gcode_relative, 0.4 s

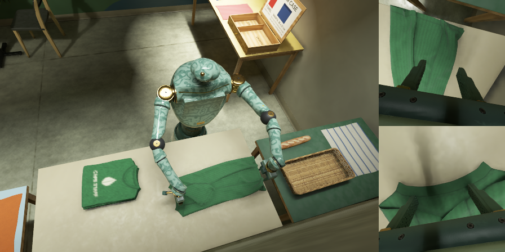R 601 -281 822, -2 -1 -100, -100 -7 2, 96. L 640 254 1011, 0 0 -100, 100 -1 0, 60. Base. Camera 911 -401 2293, -48 20 -86, 26 96 8

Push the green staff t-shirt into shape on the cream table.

T1 G91 G1 X-0.2 Y-0.1 Z-3.2
